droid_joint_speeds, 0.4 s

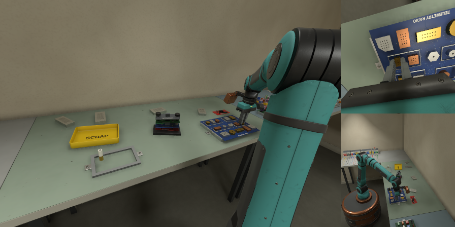R joints 61 11 100 0 69 -49, 396 -605 34, 0 0 -100, 21 98 0, 15. Base. Camera 80 245 436, 67 -60 -44, -64 -77 8

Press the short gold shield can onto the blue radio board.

[0.00, 0.00, 0.00, 0.00, 0.00, 0.00, 0.73, 0.000, 0.000, 0.000]
